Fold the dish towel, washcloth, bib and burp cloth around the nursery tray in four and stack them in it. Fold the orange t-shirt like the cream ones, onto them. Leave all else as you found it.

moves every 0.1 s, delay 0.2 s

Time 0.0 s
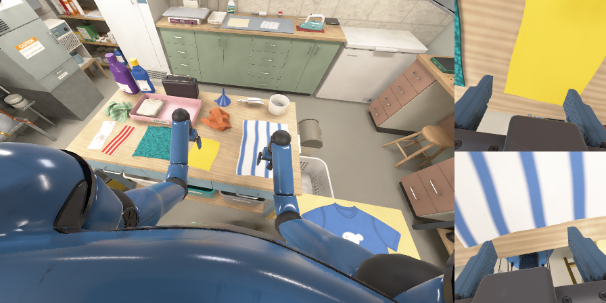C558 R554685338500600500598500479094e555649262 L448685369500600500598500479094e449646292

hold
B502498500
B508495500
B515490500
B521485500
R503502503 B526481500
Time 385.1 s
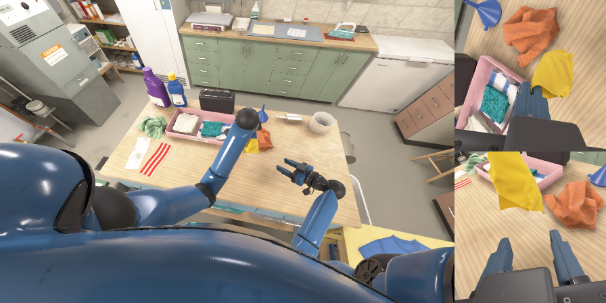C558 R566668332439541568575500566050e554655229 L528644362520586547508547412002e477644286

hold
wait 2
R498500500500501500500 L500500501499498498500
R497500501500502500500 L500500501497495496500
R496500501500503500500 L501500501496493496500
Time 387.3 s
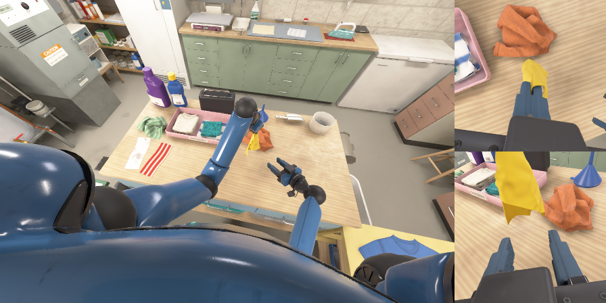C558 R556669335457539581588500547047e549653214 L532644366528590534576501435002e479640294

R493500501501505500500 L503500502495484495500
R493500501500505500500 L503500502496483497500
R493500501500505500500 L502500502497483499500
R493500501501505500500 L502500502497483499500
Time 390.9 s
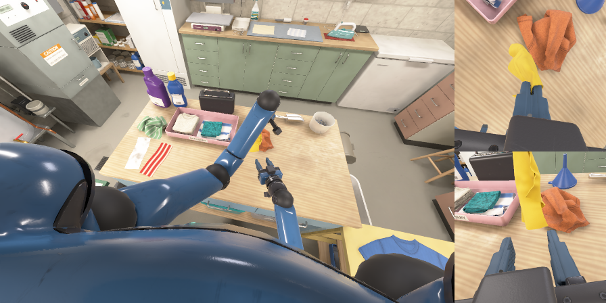C558 R543669338483536592598500518044e557651204 L538645369505595531591483537002e490631299

hold
hold
hold
R498497500499502500500
R496494501499505500500
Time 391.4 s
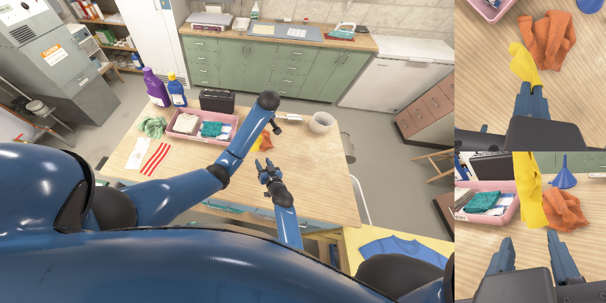C558 R543669338484536592598500518044e557651204 L538645369505595531591483537002e490631299

R494492503499506500500
R494491504499506500500
R495491505499507501500
R496492505499508501500
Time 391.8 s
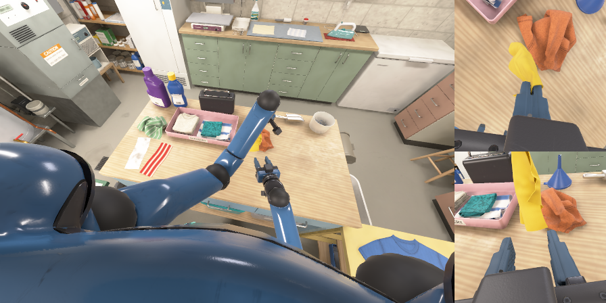C558 R540666339492538592600500508044e560652206 L538645369505595531591483537002e490631299

R496493507499508500500
R497494508498508500497
R498495509498509500497
R499496510499509500500
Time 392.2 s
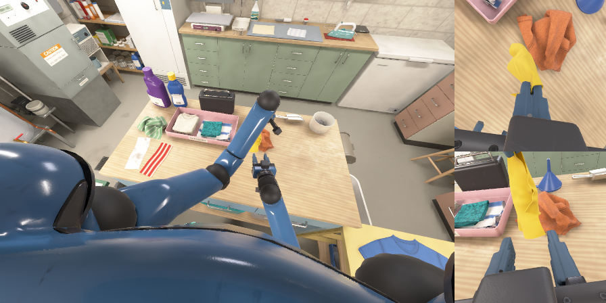C558 R539663342502539592600501497044e561653213 L538645369505595531591483537002e490631299

R500496511499509500500
R501497512498510500500
R501499512498510500500
R502499512498509500500
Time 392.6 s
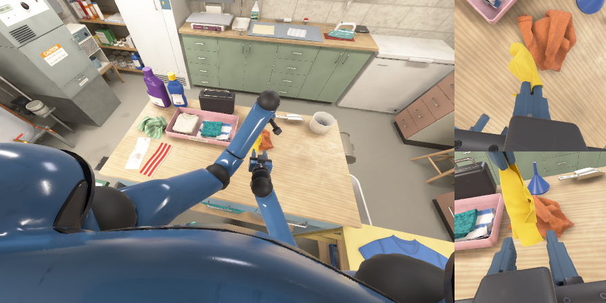C558 R539662347516541590598501483041e559655222 L538645369505595531591483537002e490631299

R503500512498509500500
R504500512499508500497
R504502513
R504504514500501500500
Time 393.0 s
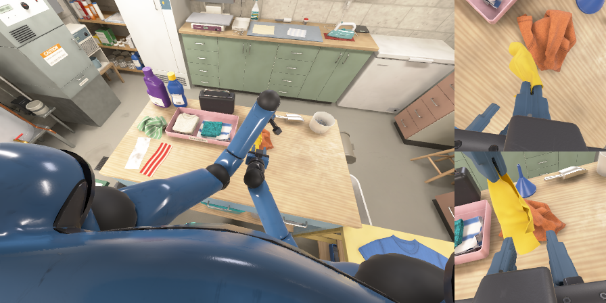C558 R540662352528543586595500469038e555655231 L538645369505595531591483537002e490631299

R505506514
R505508514
R505508514
R505507512500500500497
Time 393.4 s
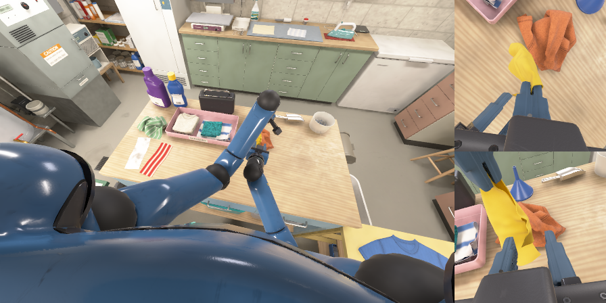C558 R543665360528543586595500468038e553655236 L538645369505595531591483537002e490631299

R502504506
R500501501500500500497
hold
R500499499500500500465
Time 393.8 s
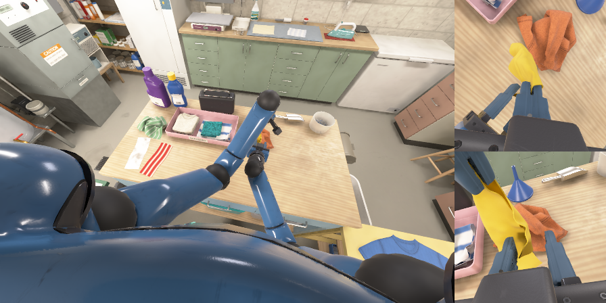C558 R544667362528543585595500468035e553655238 L538645369505595531591483537002e490631299

R500499500
hold
hold
hold
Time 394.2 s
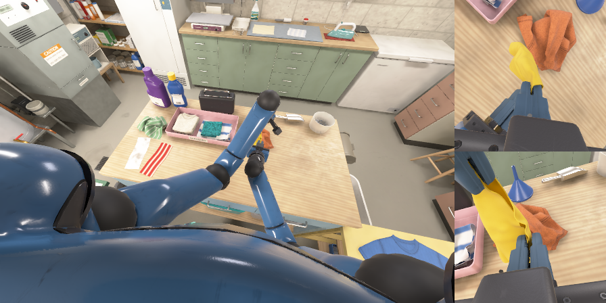C558 R544666362528543585595500468002e553655238 L538645369505595531591483537002e490631299

hold
hold
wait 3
R501500498499498500500 L498500499501503500500
R501499497498495500500 L497500499501506500500
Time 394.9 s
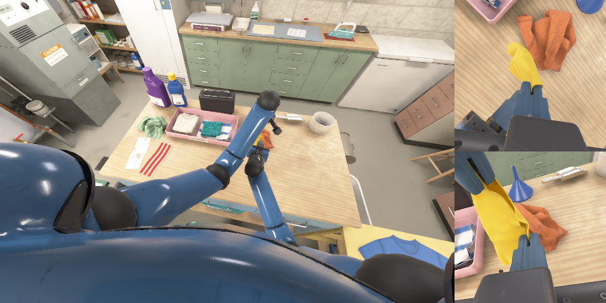C558 R544666362528543585595500468002e553655238 L538645369505595531591483537002e490631299

R501498496498494500500 L497500499502507500500
R502498495498494500500 L497500499503508500500
R502499494498493500500 L496500499503508501500
R502498495498492500500 L496500499502509501500
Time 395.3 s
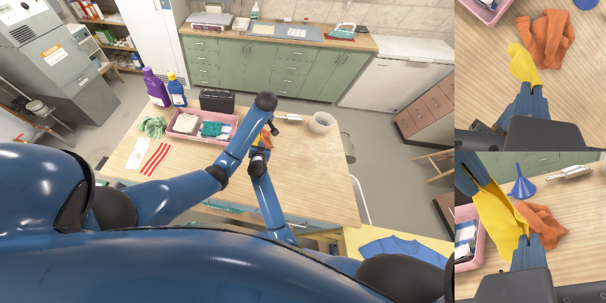C558 R544666361522546586597499475002e554655235 L537645368508594533594482528002e488633298

R503498495498492500500 L496501498503510500500
R502499494497492500500 L495501498503510500500
R501497494497491500500 L495500498503510501500
R501497494497491501500 L495500498504511501500
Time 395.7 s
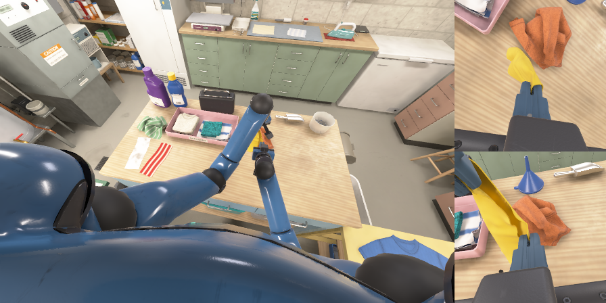C558 R545665358511549586599499488002e555655231 L534645368513593536598482512002e485636296

R502498494497491501500 L496501498504512500500
R502499494497490500500 L496501497503512500500
R501498494497489500500 L495501497504513501500
R500497493497489500500 L495501497504513501500
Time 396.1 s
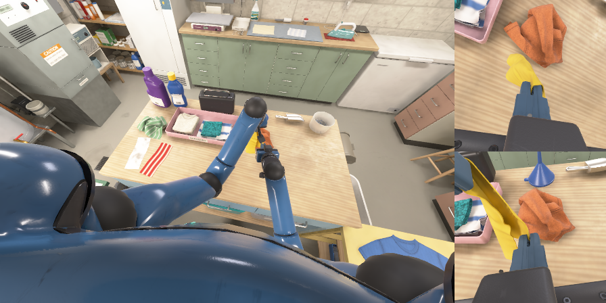C558 R546665356500553585600499501002e556655230 L533646367518591538598482495002e482639293

R500497493497489500500 L495501497504513501500
R499497494497489500500 L495501496504513501500
R499497494497490497500 L495501496504514500500
R500497494497491494500 L495502495504514500500
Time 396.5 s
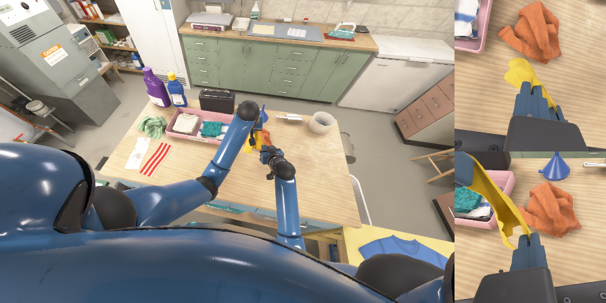C558 R546664353485557581598500518002e555655230 L531646366524589539596485475002e478642291

R500497495498491492500 L495502495504514501500
R499497495498491492500 L495501495504515501500
R499496495498491492500 L495501495505515501500
R500496495499491491500 L495502495505514502500
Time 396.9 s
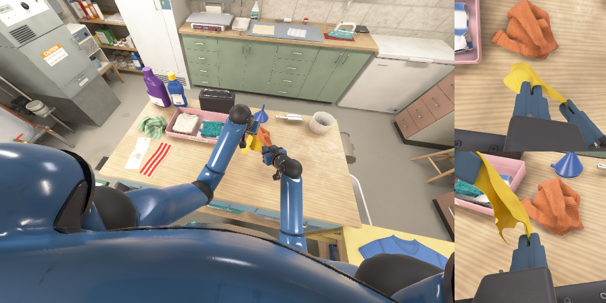C558 R546662351480561576594491532002e556655232 L528647364532587538588488453002e473645288

R500496496499491491500 L495502495505513504500
R500495496498491491500 L495502495505513506500
R500495496498491491500 L495502495506513506500
R500496496498491491500 L494502495506514506500
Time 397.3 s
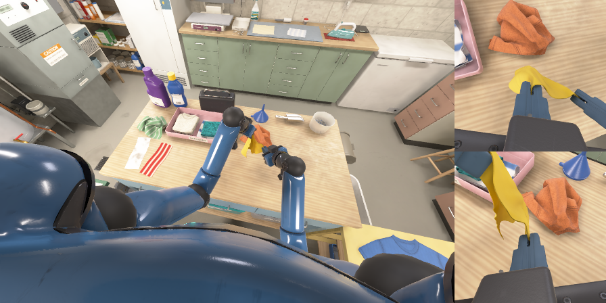C558 R546660348478567571586479547002e556655234 L526648361536585538574498433002e471646285

R500495496498491491500 L494502495506514507500
R500495496499491491500 L495503495506513507500
R500496496499491491500 L495503494506513506500
R500496496498491491500 L495502494506513506500
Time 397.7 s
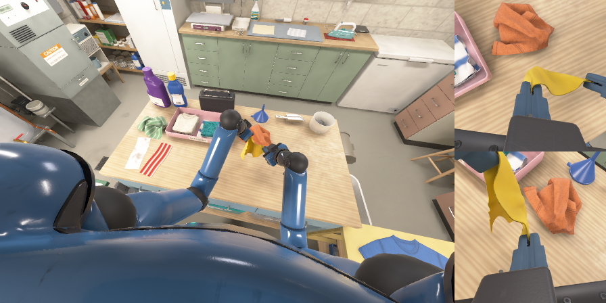C558 R546658347477571567576470558002e556655237 L524649359536585538560510421002e469648283

R500495495498491491500 L495502494506513506500
R500496495498491491500 L495503494506513506500
R499496495499491491500 L495502494506513506500
R499496495499491492500 L496503494505512507500
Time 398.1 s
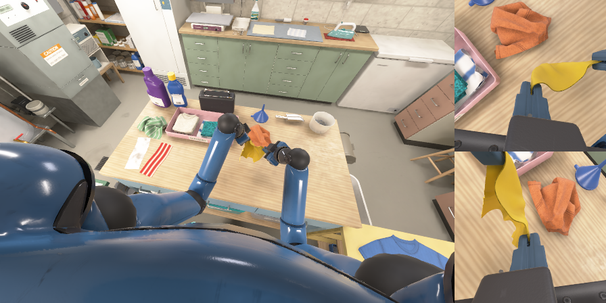C558 R546657344479576561560461569002e556654241 L521650356536585539539524411002e467649280

R500497495498491492500 L496503493505512506500
R500498494498491492500 L495503492506513506500
R500498493498491492500 L495503492506512506500
R500498493499492492500 L495503491505512506500
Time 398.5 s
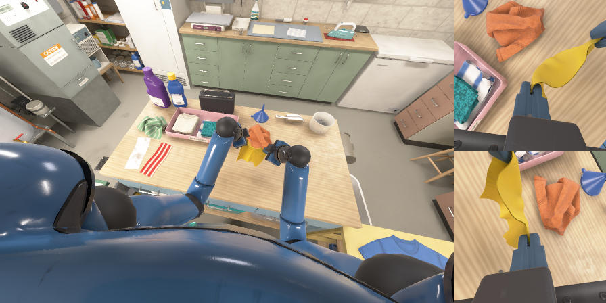C558 R546655342480580557547456577002e556654243 L519651354535585539521534408002e465651277

R499498494499492492500 L495503491505512505500
R499499493498492492500 L495504490505511505500
R500499492498492492500 L495504490505511505500
R500500492499493493500 L495504489505511505500
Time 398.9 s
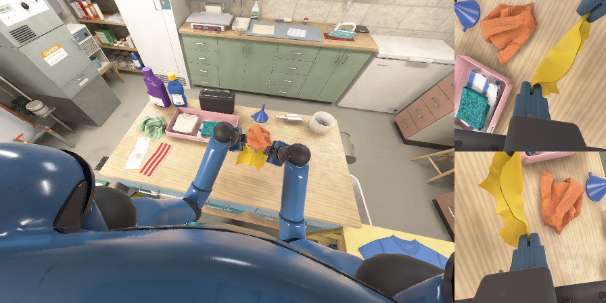C558 R546655340483583553531453583002e555654245 L517653350535585540501542409002e462652272

R499501490501496496500 L495503489504509505500
R499501487502498498500 L495504488504507504500
R498502483503499499500 L495504485504504502500
R497503480503500499500 L494504481504502500500
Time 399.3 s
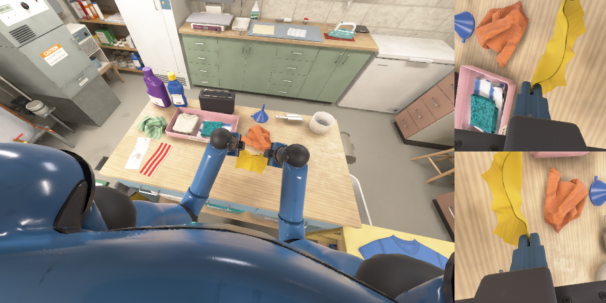C558 R545655335486584552520451585002e555654241 L515655345535585540484548414002e459653267

R496505478503500499500 L493505477504501499500
R496505479 L493506477503500499500
R497503487502500500500 L496503486
R499501496501500500500
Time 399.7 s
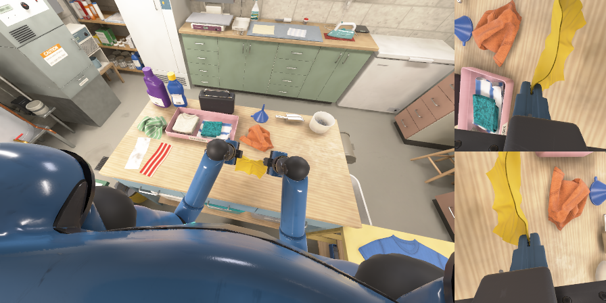C558 R544657327487582555518447583002e556655228 L512657336536582544481553417002e452655256

hold
L501501502
hold
hold
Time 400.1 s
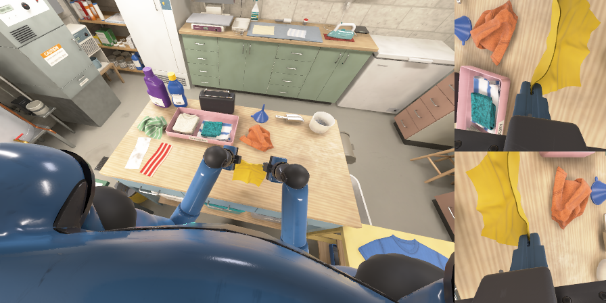C558 R544657324487582556519446582002e556655226 L512658334536582545482553417002e452655255

L499499498
R499499498 L499500498
L500500499
hold
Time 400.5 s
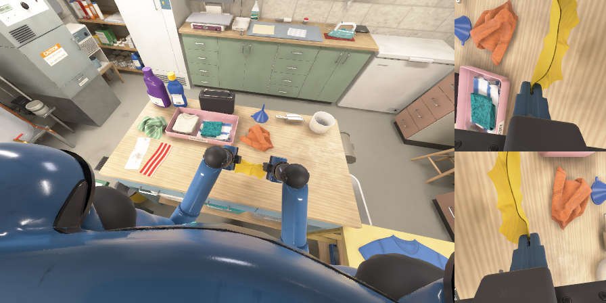C558 R544657324487582556519446582002e556655226 L512658334536582545482553417002e452655255

R500500501
hold
R499501496 L499501495501500500500
R498503487502500500500 L496503485502500500500
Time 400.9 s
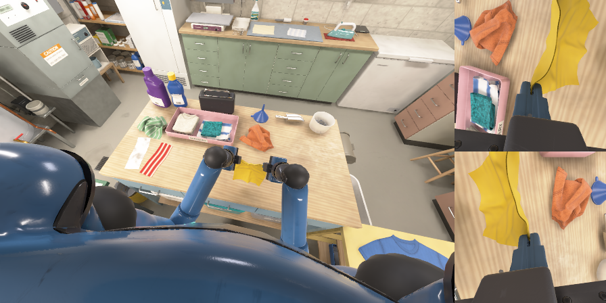C558 R543657324487582556519446582002e556655226 L512658334536582545482553417002e451655254

R497504480 L494504478503500499500
R496504479502500499500 L493504476503500499500
R497503485502500499500 L495504482
R499501494 L498502492
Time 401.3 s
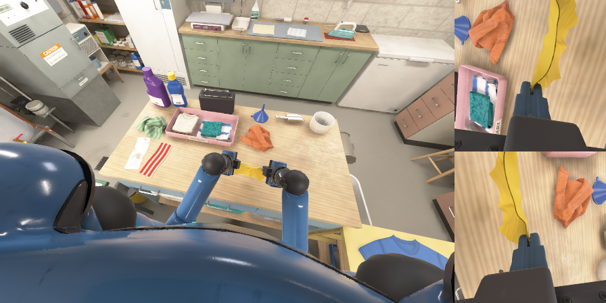C558 R542659317488580558518444581002e557654216 L509660326536580548482556419002e444655246

L499501500500500500500
R501501502
hold
hold
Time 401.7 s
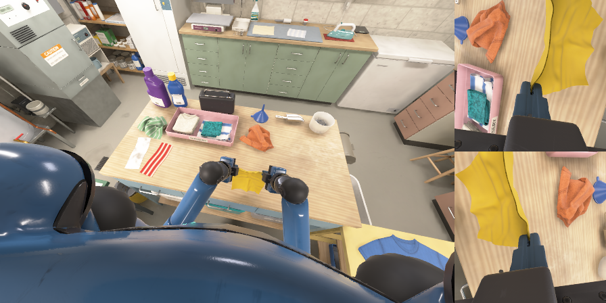C558 R542659316488580559518444580002e558654213 L509660324536580548482557420002e442654244

hold
R499499498
hold
hold
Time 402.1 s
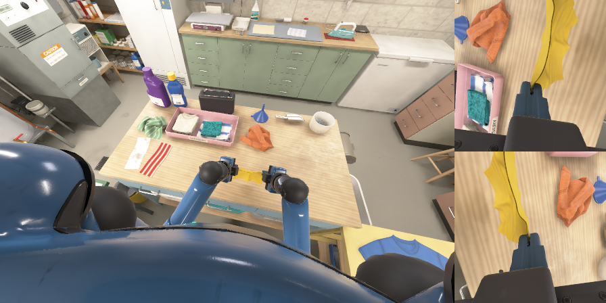C558 R542659316488580559518444581002e558653213 L509660324536580548482557420002e442654244

hold
hold
hold
hold
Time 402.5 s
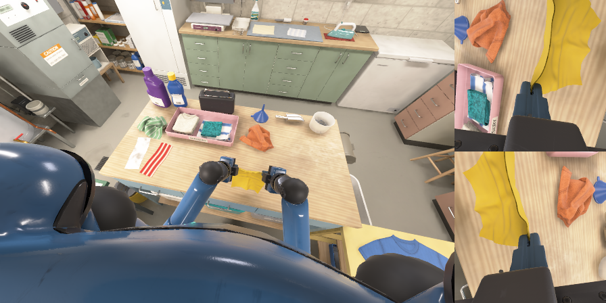C558 R542659316488580559518444581002e558653213 L509660324536580548482557420002e442654244

hold
hold
hold
hold
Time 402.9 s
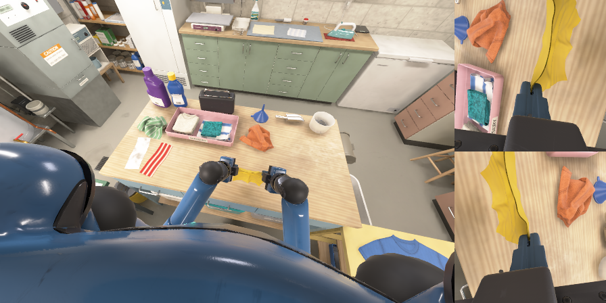C558 R542659316488580559518444581002e558653213 L509660324536580548482557420002e442654244

hold
hold
hold
hold
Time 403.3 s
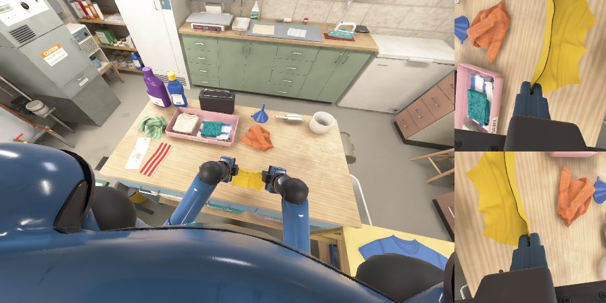C558 R542659316488580559518444581002e558653213 L509660324536580548482557420002e442654244

hold
hold
hold
hold
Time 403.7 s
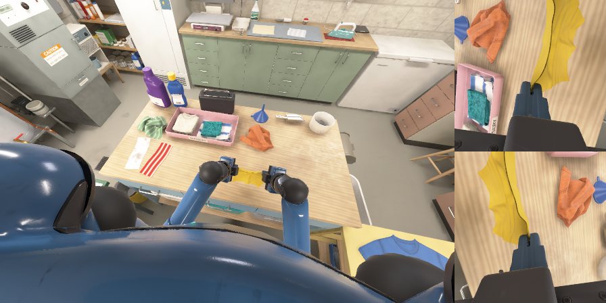C558 R542659316488580559518444581002e558653213 L509660324536580548482557420002e442654244

hold
hold
hold
hold
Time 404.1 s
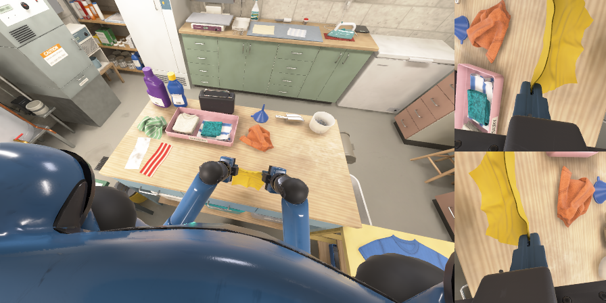C558 R542659316488580559518444581002e558653213 L509660324536580548482557420002e442654244

hold
hold
hold
hold
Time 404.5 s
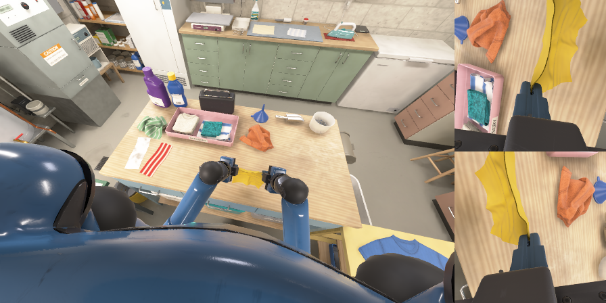C558 R542659316488580559518444581002e558653213 L509660324536580548482557420002e442654244

hold
hold
hold
hold
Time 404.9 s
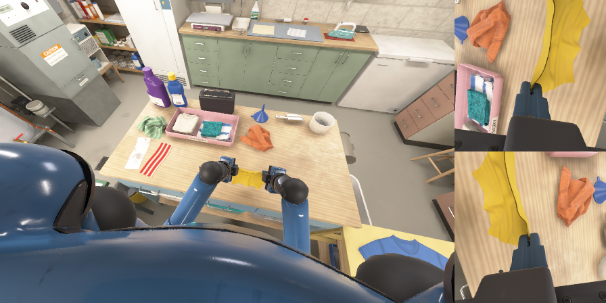C558 R542659316488580559518444581002e558653213 L509660324536580548482557420002e442654244

hold
hold
hold
hold
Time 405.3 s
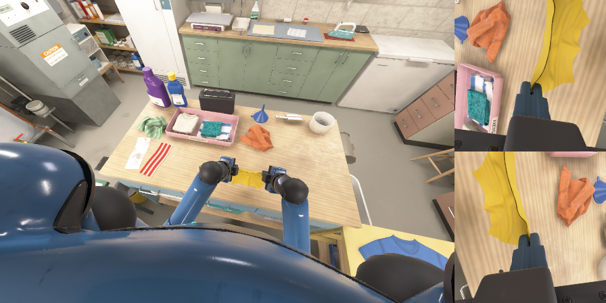C558 R542659316488580559518444581002e558653213 L509660324536580548482557420002e442654244

hold
R501502503499500500500 L501502503499500500500
R502505507 L502505507
R503507509498500501500 L502507510498500501500
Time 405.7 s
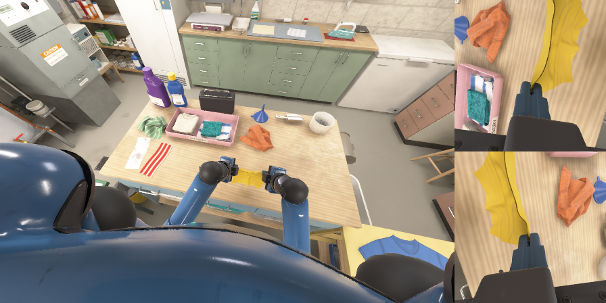C558 R542660317488580558518444581002e557654214 L509661325536580548482556419002e443654245

R503507510497500501500 L502507511497500501500
R503507512497500501500 L502507512497500501500
R504508512497500500500 L502508512497500501500
R504509513497500500500 L502509513497500500500
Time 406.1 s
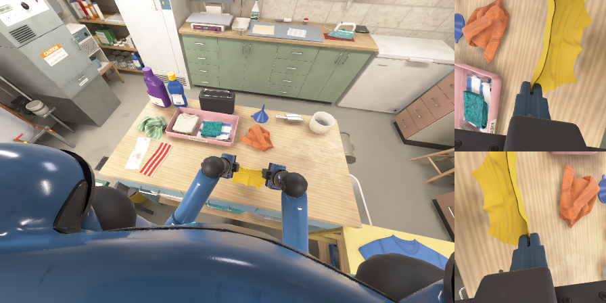C558 R544663321487583555519448583002e556654219 L510664330535583544481552417002e446655248

R503509514496500501500 L502509513497500501500
R503509514496500501500 L503508514496500501500
R504509515496500501500 L504509516496500501500
R504509517496500501500 L504509517496500501500
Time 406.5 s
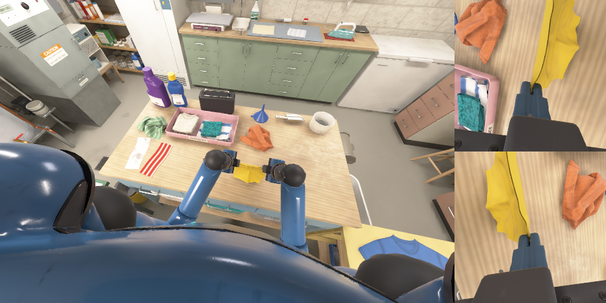C558 R545667327486585550519453586002e556655227 L511668335535585540481548414002e451655254

R504509517495500501500 L504509517495500501500
R504509517495500501500 L504509517495500501500
R504509517495500501500 L504509517495500501500
R504509516495500501500 L504510516495500501500
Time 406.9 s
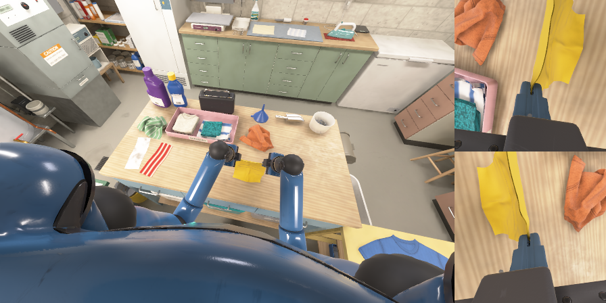C558 R547672335484589543520460589002e555655237 L513673344533588533480541411002e455654261

R504510516495500501500 L503510516495500501500
R503511515495500501500 L503510515495500501500
R503511514495500501500 L503511514495500502500
R503511513495500501500 L503512514495500502500
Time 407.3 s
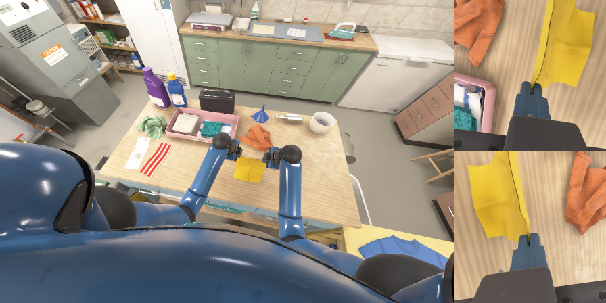C558 R549677342483592536521468592002e556654246 L515678351532591526480533408002e460653270

R503512513495500501500 L503512513495500501500
R503512512495500501500 L503512512495500501500
R503512511496500501500 L503512511496500501500
R503512510496500501500 L502512510496500501500
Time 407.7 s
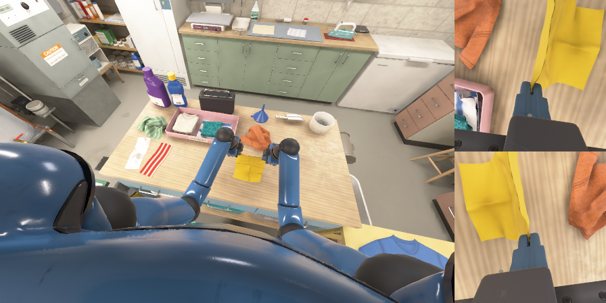C558 R550682348481594529521475594002e557652255 L516683356530594519479526406002e463651277

R502511509496500501500 L502511509496500501500
R502510509496500501500 L502510509496500501500
R502510507496500501500 L501510507496500501500
R501509506497500501500 L501509506497500501500
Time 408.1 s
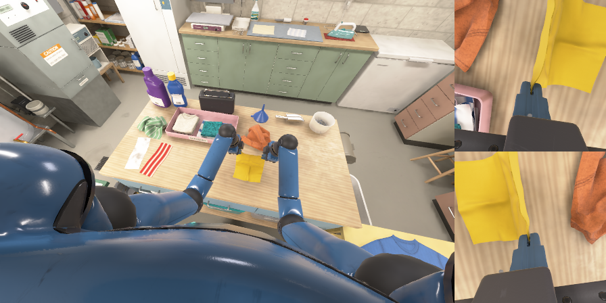C558 R551688353480595523522482596002e557650261 L517688361528595512479519404002e465648283

R501508505498500500500 L501507505498500500500
R501504503499500500500 L501503503499500500500
hold
hold
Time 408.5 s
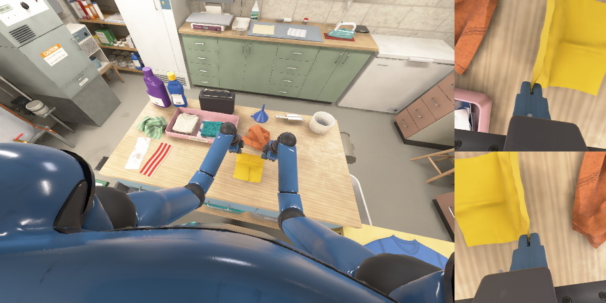C558 R551691354479596520522485596002e558648264 L517691363528596510478516404002e466647286

L500500499
hold
R500500501 L500500500499500500500
R500500501499500500500
